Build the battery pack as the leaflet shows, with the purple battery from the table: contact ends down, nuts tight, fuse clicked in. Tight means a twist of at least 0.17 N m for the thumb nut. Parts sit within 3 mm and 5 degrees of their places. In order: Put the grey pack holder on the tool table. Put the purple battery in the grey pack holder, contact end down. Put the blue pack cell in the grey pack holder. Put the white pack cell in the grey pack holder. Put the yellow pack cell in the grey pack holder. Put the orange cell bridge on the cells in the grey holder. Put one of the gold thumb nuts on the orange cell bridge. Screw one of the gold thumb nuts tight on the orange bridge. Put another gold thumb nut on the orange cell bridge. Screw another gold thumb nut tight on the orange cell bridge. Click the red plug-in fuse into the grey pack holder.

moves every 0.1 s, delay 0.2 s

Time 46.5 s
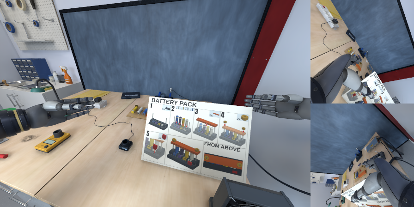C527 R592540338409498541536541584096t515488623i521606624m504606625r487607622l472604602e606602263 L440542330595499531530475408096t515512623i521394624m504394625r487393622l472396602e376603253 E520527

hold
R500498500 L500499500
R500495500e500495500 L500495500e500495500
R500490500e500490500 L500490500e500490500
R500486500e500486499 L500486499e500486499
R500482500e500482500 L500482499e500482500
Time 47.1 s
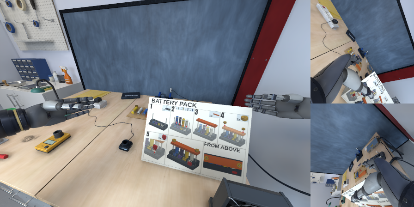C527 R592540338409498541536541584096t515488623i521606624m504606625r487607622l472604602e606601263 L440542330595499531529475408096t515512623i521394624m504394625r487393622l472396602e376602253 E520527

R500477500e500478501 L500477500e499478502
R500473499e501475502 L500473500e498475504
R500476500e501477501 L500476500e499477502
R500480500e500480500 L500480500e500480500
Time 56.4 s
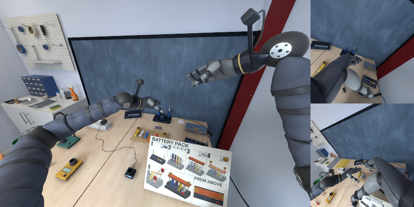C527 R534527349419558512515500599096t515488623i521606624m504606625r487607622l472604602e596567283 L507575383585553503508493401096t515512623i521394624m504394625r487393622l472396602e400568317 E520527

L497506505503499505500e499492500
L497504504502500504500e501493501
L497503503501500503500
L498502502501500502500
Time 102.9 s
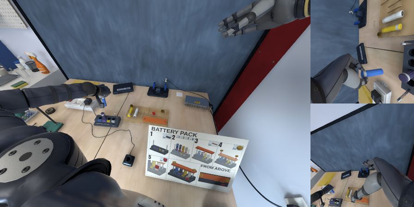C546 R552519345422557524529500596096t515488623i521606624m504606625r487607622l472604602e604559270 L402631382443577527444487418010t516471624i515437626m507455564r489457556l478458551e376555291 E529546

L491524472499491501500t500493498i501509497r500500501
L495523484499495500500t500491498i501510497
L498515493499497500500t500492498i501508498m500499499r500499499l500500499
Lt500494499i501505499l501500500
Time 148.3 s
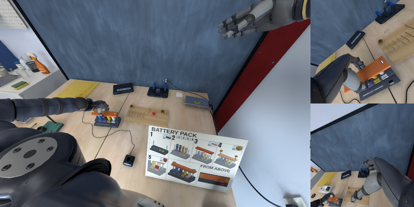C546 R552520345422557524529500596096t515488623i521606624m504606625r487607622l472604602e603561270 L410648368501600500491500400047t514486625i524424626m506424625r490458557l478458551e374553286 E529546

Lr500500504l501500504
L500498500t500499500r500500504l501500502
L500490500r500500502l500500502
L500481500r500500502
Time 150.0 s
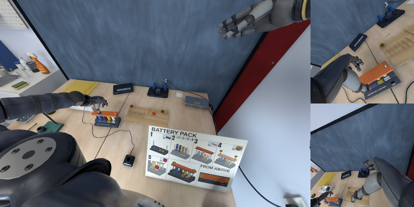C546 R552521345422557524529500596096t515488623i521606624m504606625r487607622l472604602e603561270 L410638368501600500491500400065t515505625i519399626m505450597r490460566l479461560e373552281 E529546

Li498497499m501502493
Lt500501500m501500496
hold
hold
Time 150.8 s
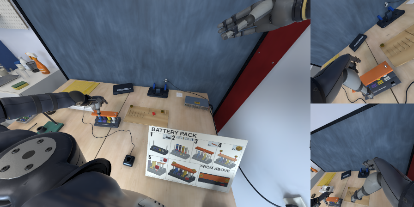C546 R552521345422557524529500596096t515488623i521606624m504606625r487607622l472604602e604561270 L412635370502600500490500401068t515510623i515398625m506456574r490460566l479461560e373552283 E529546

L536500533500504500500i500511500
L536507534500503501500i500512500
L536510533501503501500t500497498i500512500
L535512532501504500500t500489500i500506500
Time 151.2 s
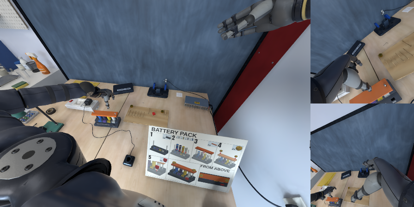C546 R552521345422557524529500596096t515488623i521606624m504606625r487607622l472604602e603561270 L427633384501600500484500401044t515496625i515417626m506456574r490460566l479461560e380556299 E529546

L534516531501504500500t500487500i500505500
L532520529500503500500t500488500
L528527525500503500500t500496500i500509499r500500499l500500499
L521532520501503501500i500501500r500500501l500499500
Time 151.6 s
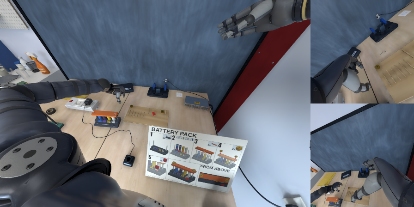C546 R552521345422557524529500596096t515488623i521606624m504606625r487607622l472604602e603561270 L440639397501600500479500402029t515485624i515425625m506456574r490460566l479461560e392561315 E529546

L512532512501502501500t500497499i500504499r500499500e521511517
L506526505501501500500t500498500i500497500r500500501
L502514501
L499505499l500501500
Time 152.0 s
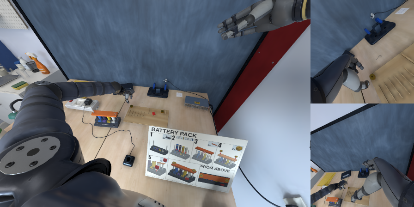C546 R552520345422557524529500596096t515488623i521606624m504606625r487607622l472604602e603561270 L448652404500600500476500403023t515481624i515429625m506456574r490459566l479460560e401566323 E529546

Lr500500499
L500500500
L500502500
L500509500
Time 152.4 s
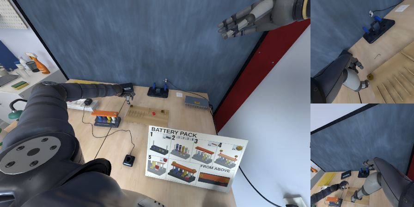C546 R552520345422557524529500596096t515488623i521606624m504606625r487607622l472604602e603561270 L448654404501600500475500403024t515480624i515427625m506456574r490460566l479461560e402566324 E529546

L500518499
L500522499
L499522499500501501500
L500519500
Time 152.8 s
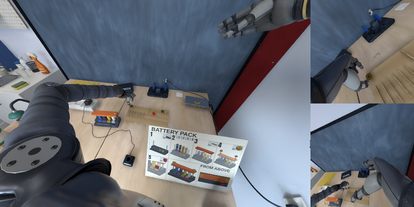C546 R552520345422557524529500596096t515488623i521606624m504606625r487607622l472604602e603561270 L449660404500600500475500403024t515480624i515427625m506456574r490460566l479461560e404569325 E529546

L500515500500500500500
L500509500
hold
hold
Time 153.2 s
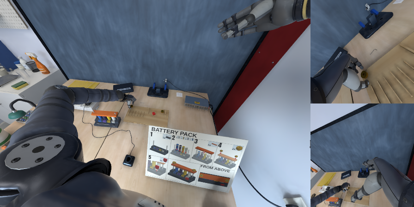C546 R552520345422557524529500596096t515488623i521606624m504606625r487607622l472604602e603561270 L448667404500600500475500403024t515480624i515427625m506456574r490460566l479461560e406573326 E529546

hold
Lt500495500i500503500
Li500504500
Lt500495500
Lt500495500i500504500
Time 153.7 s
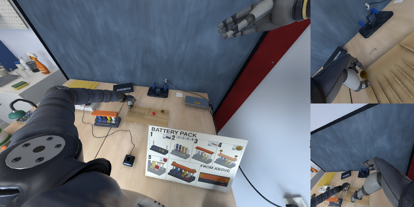C546 R552520345422557524529500596096t515488623i521606624m504606625r487607622l472604602e603561270 L448667404500600500475500403022t515479625i515428625m506456574r490460566l479461560e406573326 E529546

Lt500495500
Lt500494500i500504501
Lt500494499i500504500
Lt500494500i500505500
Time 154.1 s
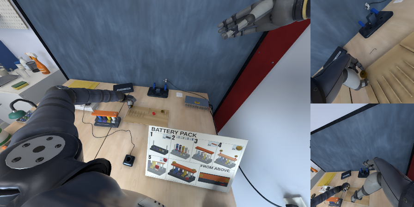C546 R552520345422557524529500596096t515488623i521606624m504606625r487607622l472604602e603561270 L448667404500600500475500403016t515475625i516432625m506456574r490460566l479461560e406573326 E529546

Lt500494500i500506500
Lt500498499i500502499
Lt501494498i501505498m500500499r500500499l500499499
Lt501490497i501509497m500500497r500500497l501500497
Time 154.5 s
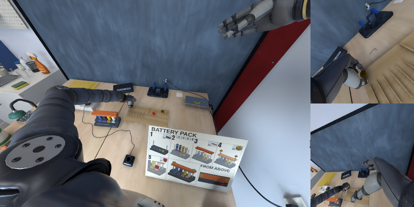C546 R552520345422557524529500596096t515488623i521606624m504606625r487607622l472604602e603561271 L448667404500600500475500403011t515472625i515436626m506456574r490460566l479461560e406573326 E529546

Lt501489497l501499497
Lm500500497r500500497
L499498500i501509498m500500497r500500497l501500498
L498487499500499500500m500500497l500500498
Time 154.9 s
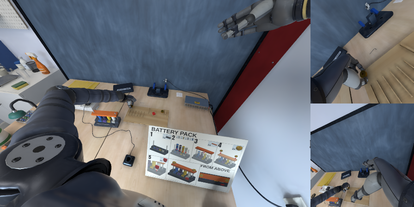C546 R552520345422557524529500596096t515488623i521606624m504606625r487607622l472604602e603561270 L448667404500600500475500403009t515471624i515437625m506456571r490460563l479460557e406573326 E529546

L494474497500497500500t500491498m500500497r500500497l500500498
L481469489500492500500
L468471481500487500500i502510497m500500497r500499497l500499498
L461474476500485500500
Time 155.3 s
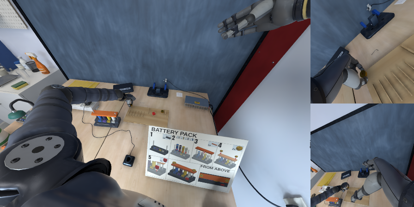C546 R552520345422557524529500596096t515488623i521606624m504606625r487607622l472604602e603561270 L446660403500600500478500402009t515470624i515436626m507456568r490460560l479460554e400568322 E529546

L459475475500484500500m500500497l500499498
L458476475500483500500m500500497r499499498l500499498
L458477475500483500500
L458476475499483500500
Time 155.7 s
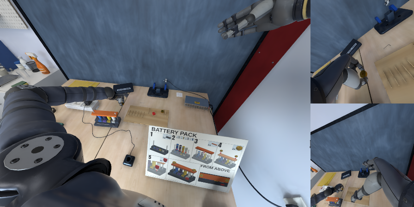C546 R552520345422557524529500596096t515488623i521606624m504606625r487607622l472604602e604561270 L429649393500600501501501400009t515471624i516437625m507456564r490459557l478459552e387561309 E529546

L458476475499483500500m500499500r500498499
L459476475499483500500
L459477476500483500500e484488466
L459477476500484500500e486492466
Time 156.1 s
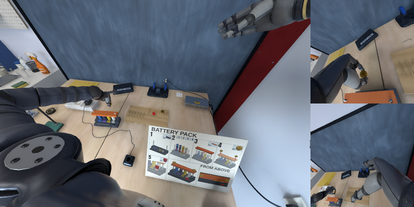C546 R552520345422557524529500596096t515488623i521606624m504606625r487607622l472604602e603561270 L411639382500600500527501404010t515471624i516437625m507455563r490457556l478458551e378553295 E529546

L460480477499484500500
L470493482499488500500
L481506488499492500500
L491507495
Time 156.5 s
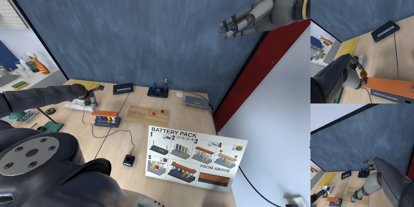C546 R552521345422557524529500596096t515488623i521606624m504606625r487607622l472604602e603561270 L394630372500600501549500413010t515471624i516437625m507455563r490457556l478458551e373550282 E529546

L497503500
hold
hold
hold
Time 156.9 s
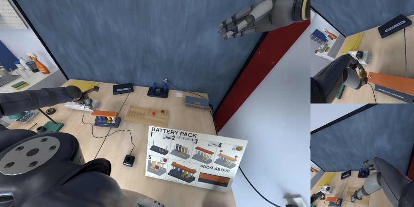C546 R552521345422557524529500596096t515488623i521606624m504606625r487607622l472604602e603561270 L390632369500600500553500415010t515471624i516437625m507455563r490457556l478458551e373550281 E529546

hold
L501500500
L502500501 B500500501
R499500500 B500500502
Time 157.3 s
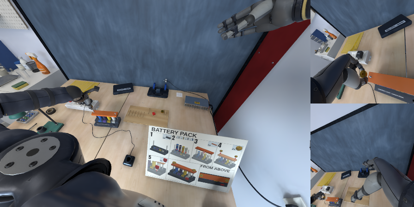C546 R552521345422557524529500596096t515488623i521606624m504606625r487607622l472604602e603561270 L390632370500600500553500415010t515471624i516437625m507455563r490457556l478458551e373550282 E529546

R498500501 L502499501 B500500504
R497500501500499500500 L502499501 B500500506
R497500501 L503500502500501500500 B500500507
R497500501 L505500503 B500500508
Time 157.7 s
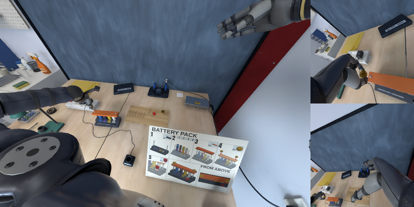C546 R551521346421557523528500596096t515488623i521606624m504606625r487607622l472604602e603561271 L391632370500600500553500415010t515471624i516437625m507455563r490457556l478458551e373550282 E529546

R498500501 L507500504501502500500 B500500509
R498500501500499500500 L508499505 B500500510
L509499506500502500500 B500500511
R498499500 L511500507 B500500512
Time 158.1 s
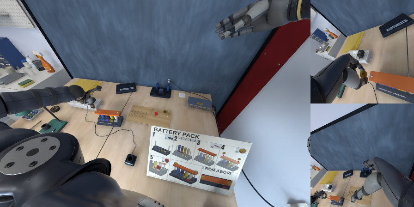C546 R550521346421557523527500596096t515488623i521606624m504606625r487607622l472604602e602561271 L394632372500600500551500414010t515471624i516437625m507455563r490457556l478458551e374551284 E529546

R498499501 L512500507500502500500 B501500513
R498500501 L513500507500503500500 B501500514
R498500501500499500500 L514500508500503500500 B500500515
R497500501 L515500508500502500500 B500500516
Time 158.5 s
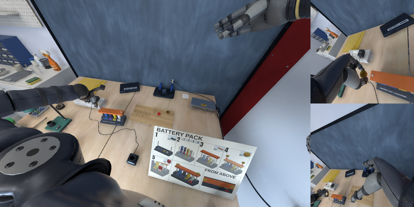C546 R549521347421557522527500596096t515488623i521606624m504606625r487607622l472604602e602560272 L399632375500600500548500412010t515471624i516437625m507455563r490457556l478458551e375552288 E529546

L516499509500503500500 B500500517
R498500501 L518499510500503500500 B500500518
R498500501 L520499510500503500500 B500500519
R498500501500499500500 L520500510500504500500 B501500520
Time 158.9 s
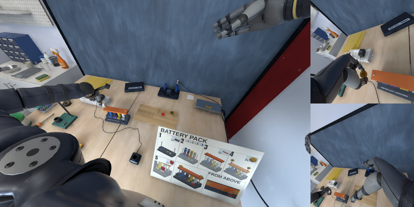C546 R548521347421558522526500597096t515488623i521606624m504606625r487607622l472604602e601560272 L406632379500600500544500410010t515471624i516437625m507455563r490457556l478458551e377553293 E529546

R498500500 L521500510500504500500 B501500521
L523500510500504500500 B500500522
R499500500 L524499511501504500500 B500500522
R499500500 L525499510501504500500 B500500522
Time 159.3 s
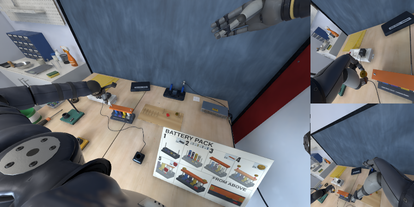C546 R547521347421558521525500597096t515488623i521606624m504606625r487607622l472604602e601560272 L415633383500600500539500408010t515471624i516437625m507455563r490457556l478458551e380555299 E529546

L526500510500505500500 B500500523
R499500501 L527500511500505500500 B500500524
L527499510500504500500 B501500524
R499500500500499500500 L528499510500504500500 B501500524
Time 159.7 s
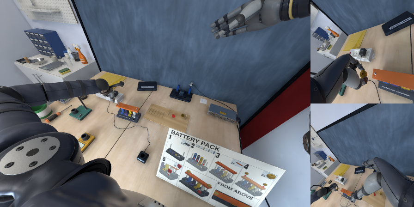C546 R547521348421558521525500597096t515488623i521606624m504606625r487607622l472604602e600560273 L426633388500600500533500406010t515471624i516437625m507455563r490457556l478458551e384558306 E529546

L529500510500505500500 B500500524
R500500500 L530500509500505500500 B500500525
R499499499 L530499508500505500500 B500500525
L530499508500505500500 B501500525
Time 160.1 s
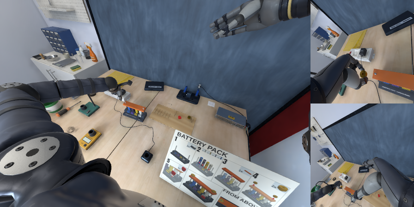C546 R546521348421558520524500597096t515488623i521606624m504606625r487607622l472604602e600560273 L439633393500600500526500404010t515471624i516437625m507455563r490457556l478458551e390560314 E529546

L531500508501505500500 B501500525
L531500507501505500500e517502516 B500500526
R500500500 L531500506500505500500 B500500525
L531498506500505500500 B500500525
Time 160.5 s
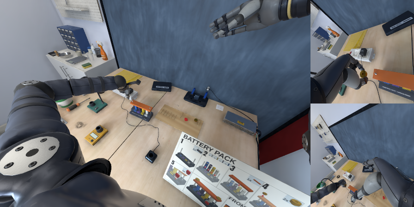C546 R546521348421558520525500597096t515488623i521606624m504606625r487607622l472604602e600560273 L452633396499600500519500402010t515471624i516437625m507455563r490457556l478458551e397562320 E529546

L532499505500505500500 B500500525
R501500500 L532500505500505500500 B500500525
L531500504500505500500 B501500524
R502500499 L532500503500505500500 B501500523
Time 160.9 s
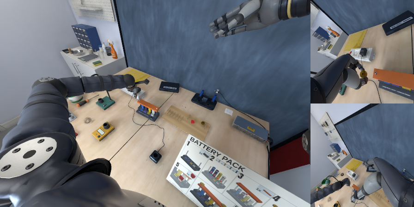C546 R546520348421558520525500597096t515488623i521606624m504606625r487607622l472604602e600560273 L466632399499600500512500401010t515471624i516437625m507455563r490457556l478458551e405564327 E529546

L531500503500505500500 B500500523
L531499502500505500500 B500500523
L529499501501505499500e519501510 B500500522
R501500499500501500500 L529499501501505499500e518499509 B501500521
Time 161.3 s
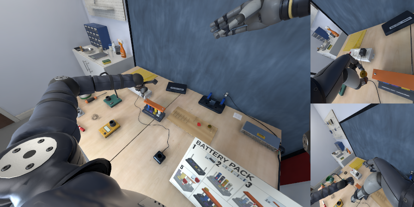C546 R547521347421558520524500597096t515488623i521606624m504606625r487607622l472604602e600560273 L479632400499600500504500400010t515471624i516437625m507455563r490457556l478458551e414566332 E529546

L528500501500504500500 B501500521
R502500500 L528500500500504500500 B500500520
R502500500 L526500500500504500500 B500500519
R501499498 L525499499500504500500 B500500519
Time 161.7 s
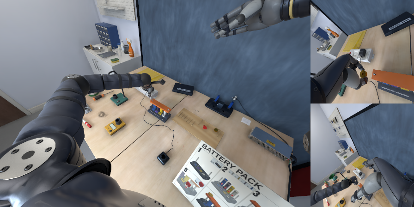C546 R547521347421558521525500597096t515488623i521606624m504606625r487607622l472604602e600560272 L491632400500600500497500400010t515471624i516437625m507455563r490457556l478458551e422566335 E529546

R501499498 L524499498500504500500 B500500518
R502500499 L524500498500504500500 B500500517
R503500499500501500500 L523500498500504500500 B501500515
R503500499 L522500498500504500500 B501500515
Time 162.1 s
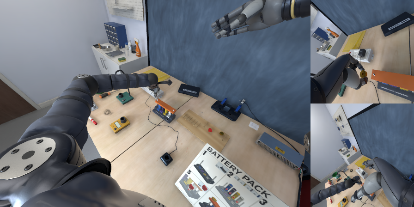C546 R548520347421558521525500597096t515488623i521606624m504606625r487607622l472604602e601560272 L502632400500600500491500400010t515471624i516437625m507455563r490457556l478458551e430567338 E529546

R502500499 L521500498500503500500 B500500514
R501500498 L518499498500503500500e515498504 B500500513
R501500498 L517499498 B500500511
R503500498500501500500 L516499498501502499500 B500500510
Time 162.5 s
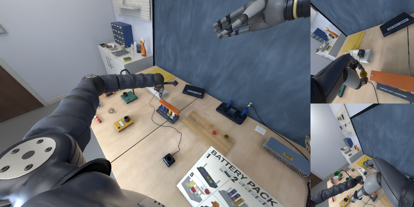C546 R549520347421558521526500597096t515488623i521606624m504606625r487607622l472604602e602560271 L512632399500600500486500401010t515471624i516437625m507455563r490457556l478458551e437568340 E529546

R503500499 L515500498501503500500 B500500509
R502499498 L513499498 B500500508
R502499498 L512499498500502500500 B500500507
R502500498500501500500 L510499498 B500500505
